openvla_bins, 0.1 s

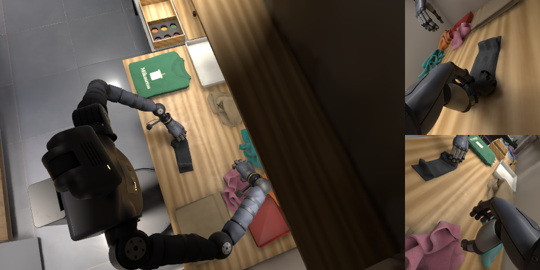R 187 200 1240, -7 31 95, -46 -85 25, 55, tips 15 12 124, 21 81 125, 4 82 125, -12 82 122, -28 84 109. L -149 21 1412, 9 45 89, -75 -56 35, 10, tips 15 -38 122, 21 -63 124, 4 -64 124, -12 -63 122, -28 -65 109. Base. Camera 2136, 7 -31 -95

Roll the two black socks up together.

128 128 128 128 128 128 147 128 128 128 128 128 128 128 128 128 128 128 128 128 128 128 128 129 128 128 128 128 0 128 128 128 128 129 128 128 129 128 128 128 128 128 129 128 128 128 128
